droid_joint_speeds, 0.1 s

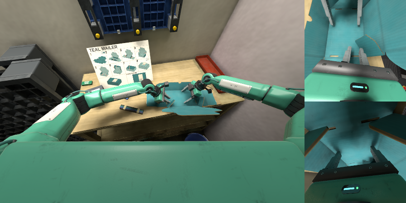R joints 66 55 -91 93 -77 53 -63, 569 -244 30, -1 50 -86, -100 -2 0, 96. L joints 55 20 -81 94 -107 47 -35, 526 -117 49, 2 -69 -72, -99 11 -13, 25. Torso joints 680. Base. Head 0 57. Camera 122 -1 657, 54 0 -84, 0 -100 0

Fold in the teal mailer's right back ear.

[0.00, 0.00, 0.00, 0.01, 0.00, 0.00, 0.00, 0.13, 0.13, 0.33, 0.09, 0.00, 0.33, 0.21, -0.37, 0.77, -0.001, 0.000, 0.000, 0.00, 0.00, 0.00]
